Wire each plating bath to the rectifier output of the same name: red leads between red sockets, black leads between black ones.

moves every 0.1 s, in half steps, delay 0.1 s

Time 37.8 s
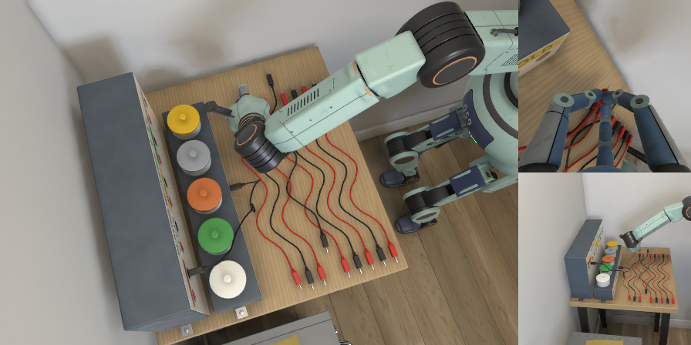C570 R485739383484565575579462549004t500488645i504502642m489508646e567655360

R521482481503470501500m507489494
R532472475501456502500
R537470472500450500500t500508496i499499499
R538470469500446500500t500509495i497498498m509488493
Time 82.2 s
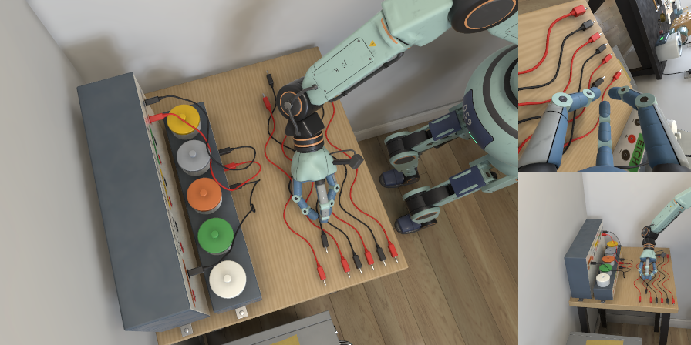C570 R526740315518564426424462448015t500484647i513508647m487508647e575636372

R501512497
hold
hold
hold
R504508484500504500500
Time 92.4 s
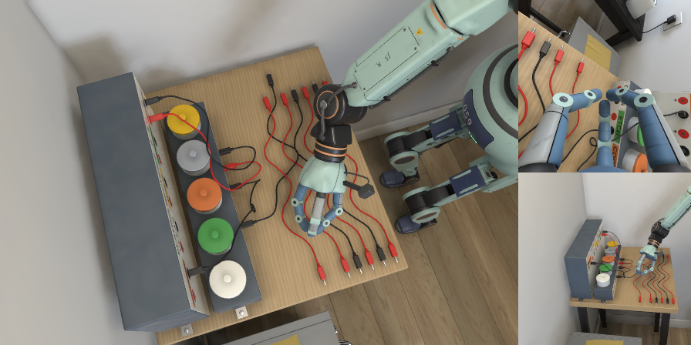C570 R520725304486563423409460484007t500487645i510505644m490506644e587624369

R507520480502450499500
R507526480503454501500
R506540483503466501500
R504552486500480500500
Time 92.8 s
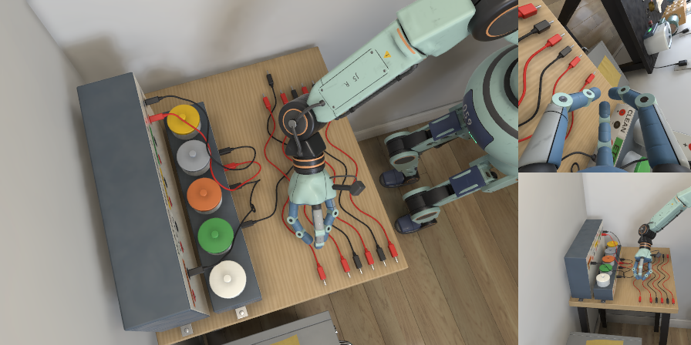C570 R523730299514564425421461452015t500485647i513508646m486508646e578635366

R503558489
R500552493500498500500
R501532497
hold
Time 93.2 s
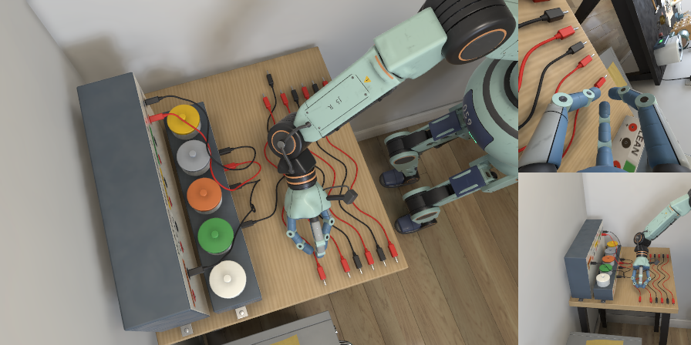C570 R523742297522564427426462445015t500485647i513508646m486508646e572644363

hold
hold
hold
R505508481
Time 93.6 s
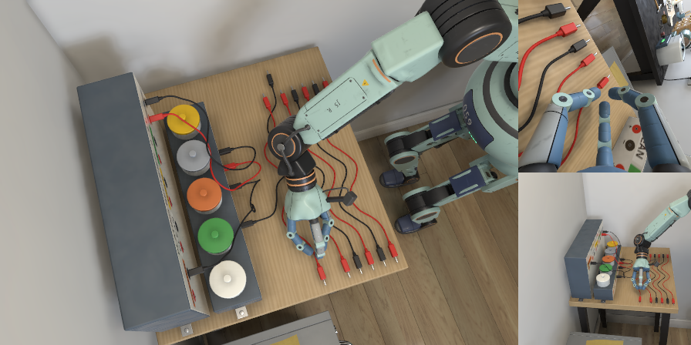C570 R524743297521565427426462445015t500485647i513508646m486508646e572645363

R510514464500502500500
R513516458
R513518462
R508524474
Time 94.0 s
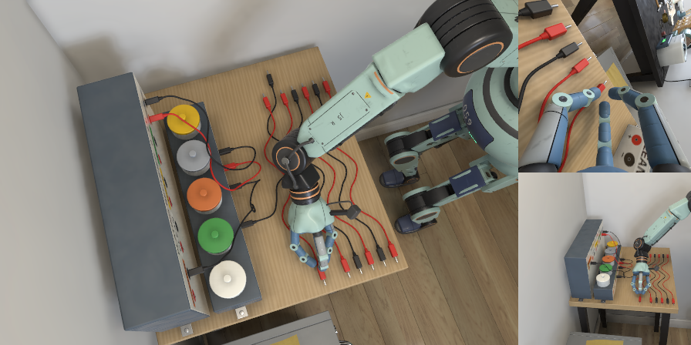C570 R526746290521565427426462445015t500485647i513508646m486508646e572646360

R503526489
R500524496
R499518498
R500510500t500504498i495497498m504498498
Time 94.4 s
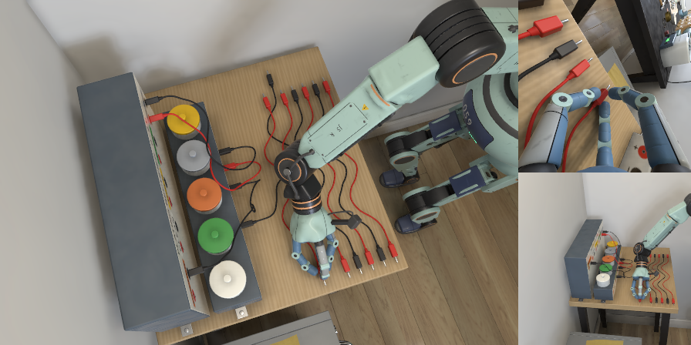C570 R526751287521565427426462445015t500485646i513508646m486508646e571650357

R500508500t500509496i489494494m510494494
Rt500512495i484491491m515490491
R500506500t500510496i488493493
Ri493496496
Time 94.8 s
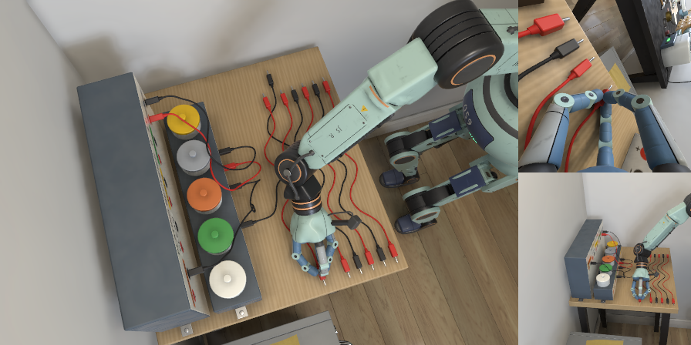C570 R526752287521564426426462445005t500489645i505503642m489509645e570650357

Rm513488492
R500504500
R500494500
R500482500
R499466505t500507496i497499498m510489493
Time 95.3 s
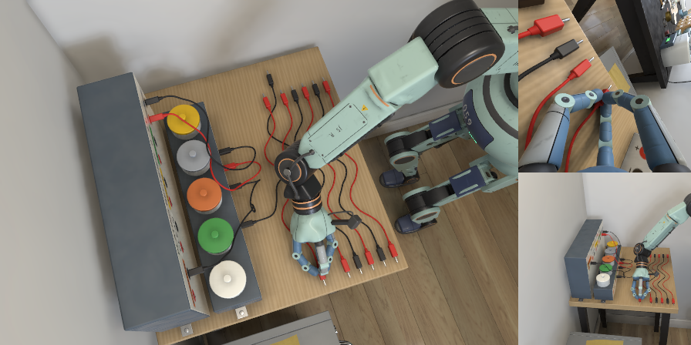C570 R526751287521564426426462445003t500489645i503502642m489509645e570650357

R497454511t500506496i500501500m507490494
R496450514t500506497
R495452512m507490494
R498470508i500501501
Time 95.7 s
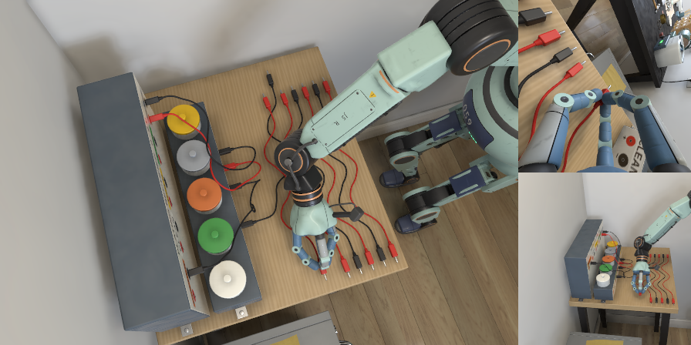C570 R526741290521565427426462445004t500488646i503503641m489508645e573644359

hold
hold
hold
R494492513498516501500
R490482527497532499500
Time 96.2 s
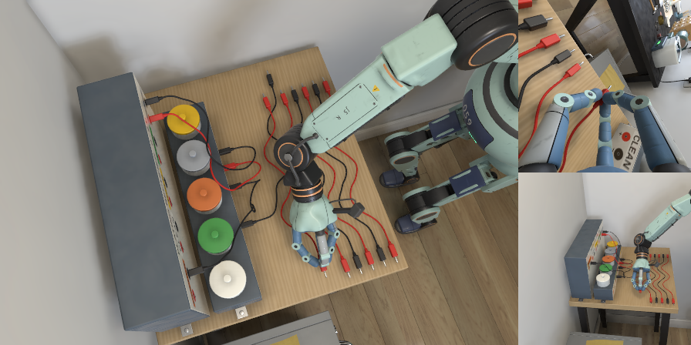C570 R526739290521565427426462445005t500487646i504503642m489507645e574642360

R491474540497542499500t500508496i500499500m506490495
R488470546498548501500i500499499m507489494
R484470548498554501500
R485474546497554499500t500510495i496497497m509489493
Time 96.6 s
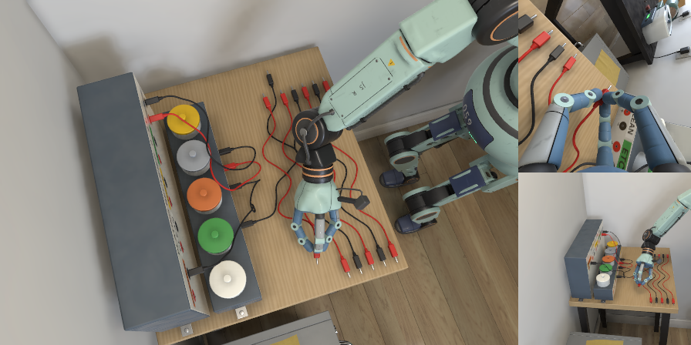C570 R522733298498563422413461470005t500487646i504503642m488507645e581632366

R482478545499554498500t500509495i498498498m508490494
R478484545500552500500t500507496i501501500m506491495
R475492545498552501500t500508496i500500501m507489494
R474500543498554501500t500509495i498499499m509488493
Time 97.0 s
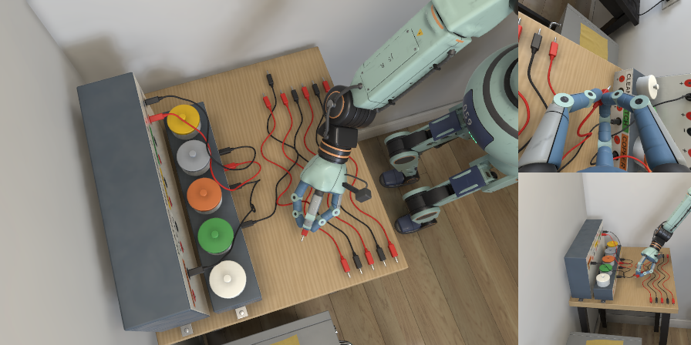C570 R518729308468562428408461507004t500487645i503502641m488507645e589622369

R470508540499554503500t500511495i495497497m511488492
R466514538499554503500t500511494m511487491
R464518537498556501500
R461524536498554501500i497498498
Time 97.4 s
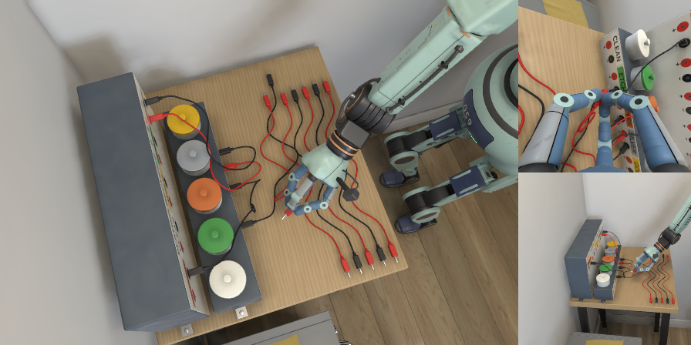C570 R510730318442560446419460543003t500487645i502502641m488507645e592620369

R460526535499552503500
R458528531501550502500
R457532518501536502500
R455538503501520502500
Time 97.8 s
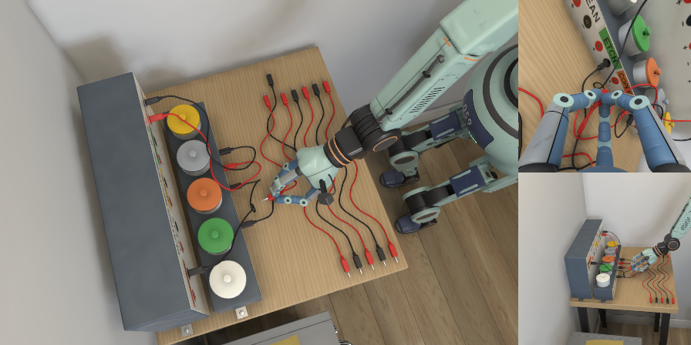C570 R502735326425560471441461571003t500487645i502502641m488507645e589624364

R455538494t500509495i500499500m509489493
R462532490499502503500t500508496i501501501m508490494
R477520492i502501502m507490495
Ri502501501
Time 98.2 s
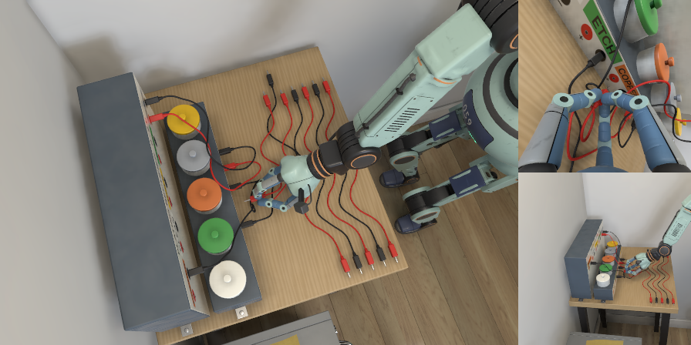C570 R493743326423559478448460576003t500487645i502502641m488507645e582632360

R500500500500500500500t500504498i505503502m504494497
Rt500505498i503501501m505494497
hold
hold
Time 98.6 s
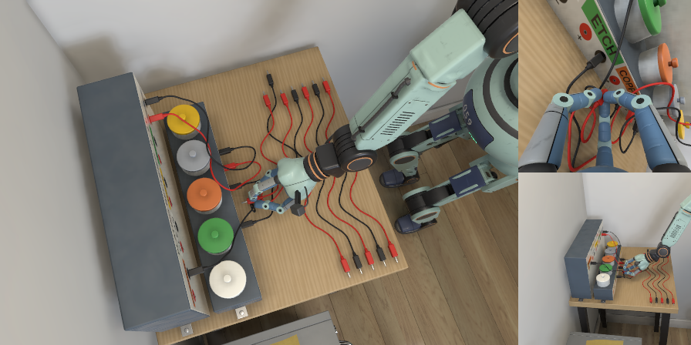C570 R492744326422559478448460576007t500487646i506504643m488507645e581633360

R492498498502500496500
R484496496504500491500
R483496494t500505498i499500500m506497497
R485498495501500497500
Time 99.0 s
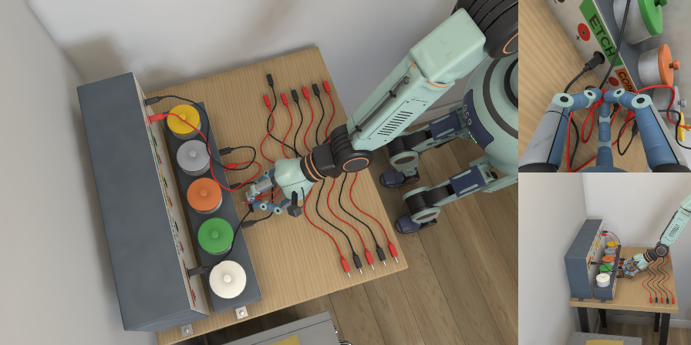C570 R490744325424562479447461575007t500487646i506503643m488507646e581633360

R486500496
R486500496
hold
Rt500505498i499499500m506494497
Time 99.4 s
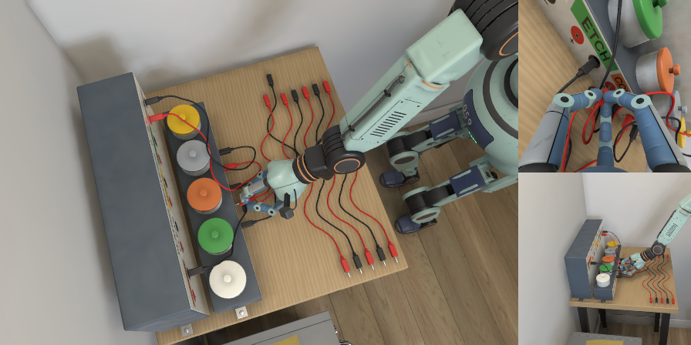C570 R487744324425563479446461575006t500488646i505503643m489509645e580634359

Rt500506497i497498498m507493496
Rt500508497i496497498m509492495
Rt500509496i495497497m511491494
Rt500510495i493496496m512491493
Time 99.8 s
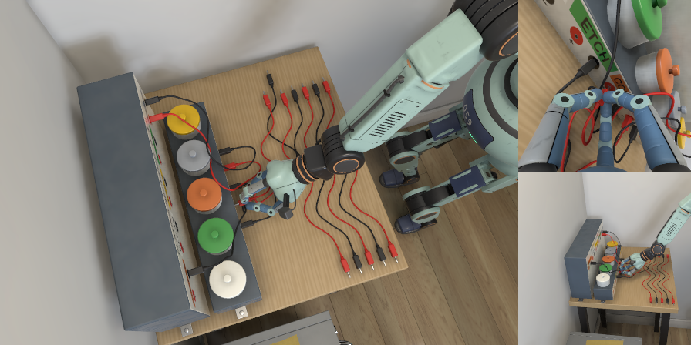C570 R487743324425563479446461575005t500488646i505503642m489509645e580634359

Rt500512494i492495494m514489491
Ri492495495
hold
R495502499
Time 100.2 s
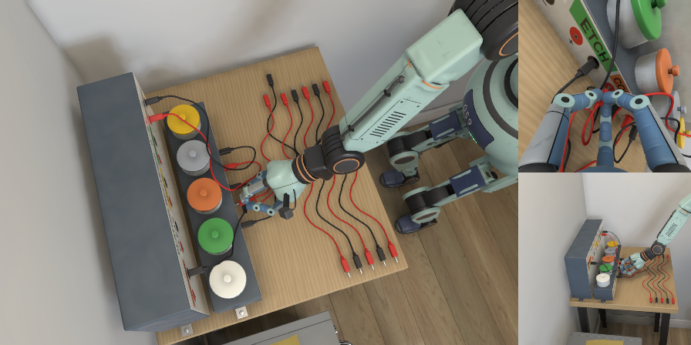C570 R487743324425563479446461575003t500489645i504502642m490509645e580634359

R492502498
hold
hold
hold
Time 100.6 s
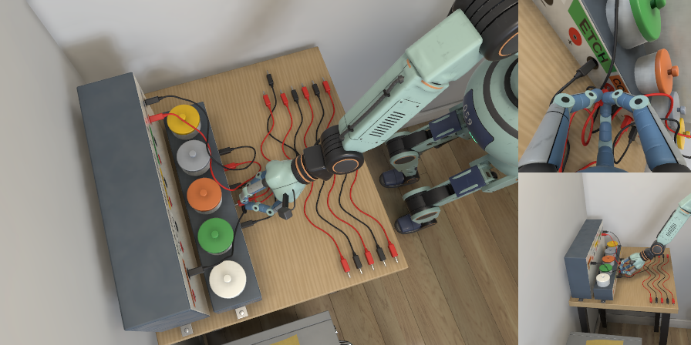C570 R486743324425563479446461575003t500489646i503502642m489508645e580635359

hold
hold
R503502501
R508504502499502503500
R503506501t500510496i495497497m512491493
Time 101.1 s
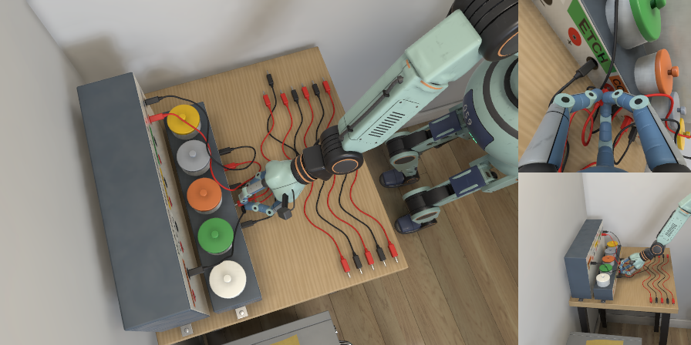C570 R486743324425563479447461575003t500489646i503502642m490509646e580635359

R497506499499502503500t500511495i493496496m513489492
R490504499499502503500t500512494i492495495m515489491
R486504496
R487502498
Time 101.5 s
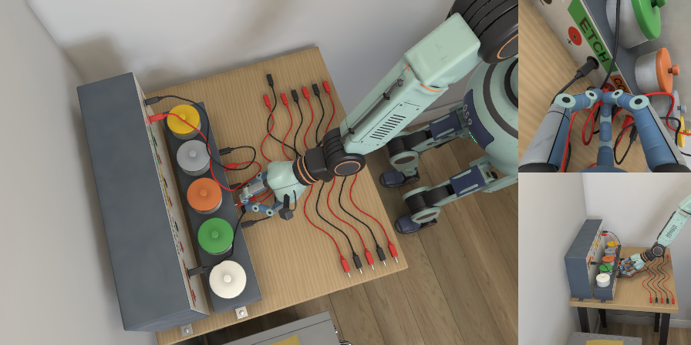C570 R486744324423561480449460576003t500489646i503502642m489509646e580635359

hold
hold
R492504498
hold
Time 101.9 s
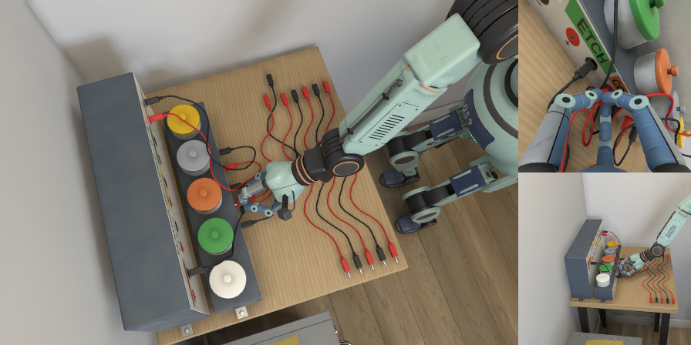C570 R486744324423561480449460576003t500489646i503502642m489508646e580636359

hold
R487504498
R486504496
R486504496
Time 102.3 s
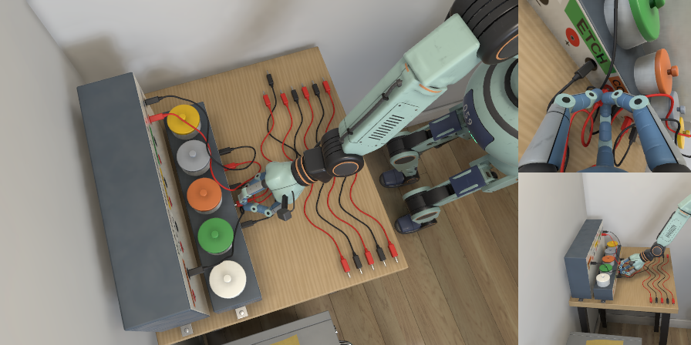C570 R486744324423561480449460576003t500489646i503502641m489508646e580636359

hold
hold
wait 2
R489502497501502497500t500517490i487493491m522486485
R491502496501502495500t500519489i486492489m524485483
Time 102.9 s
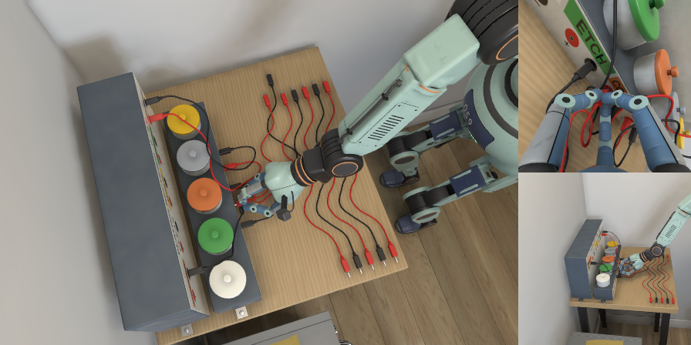C570 R485744324423561480449460576003t500489646i502501641m489508646e580636358

R488502495
R485504497
R482506497
R479506496
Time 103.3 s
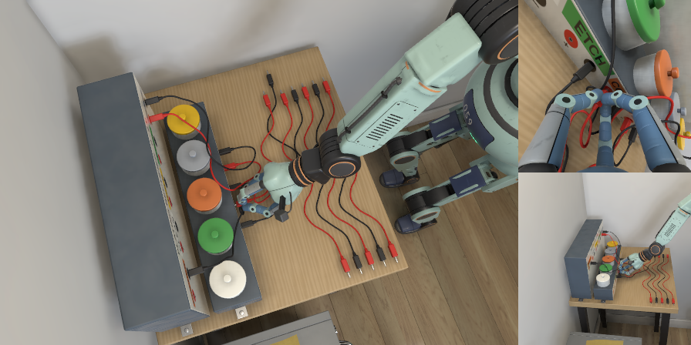C570 R485743323425563481448461576002t500489646i502501641m489508646e580636358

R478506494
R482506497
hold
hold
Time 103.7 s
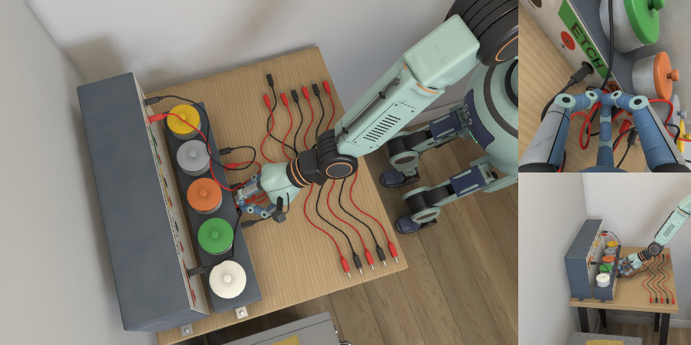C570 R484743323425563481448461576001t500489646i501501640m489508646e579636358

R490506499t500516490i489493492m521486485
R498506501t500507496i499499500m511491493
R513500506t500497500i510506505m499498499
R532490512t500493501i514508506m494501501
R557470518500492500500t500493501i514508506m493500501
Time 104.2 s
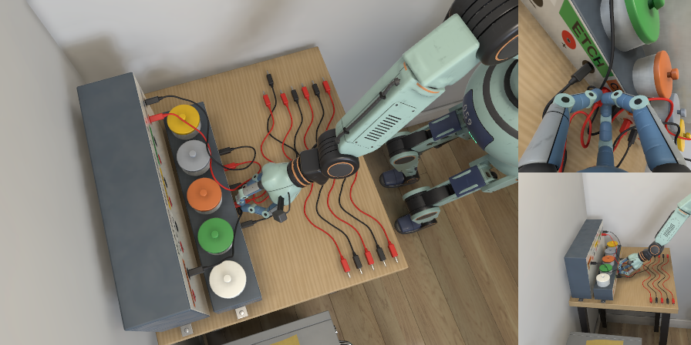C570 R485743323424563481448461576004t500487646i503502641m490509646e580635359

R574452520500484500500i508504503m494501501
R576448512500472500500t500499500m498501500
R570450497500458500500
R556458481499450498500m501500500
